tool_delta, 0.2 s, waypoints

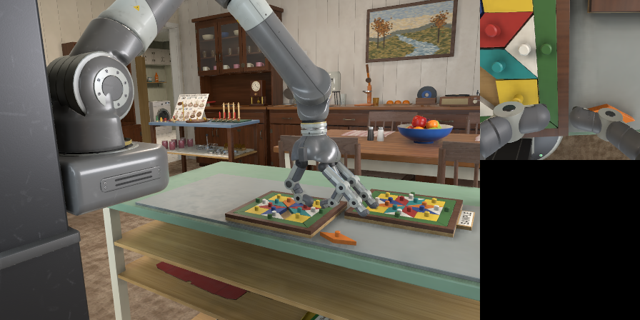R 176 289 850, 4 100 -3, 78 -5 -62, 18, tips 0 -22 158, 30 125 157, 0 19 160, -30 125 156. Base. Camera 357, -1 19 98, 100 4 0

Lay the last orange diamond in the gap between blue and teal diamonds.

R478541510499501495501t500500500i500500500m500500500r500500500 B500500500
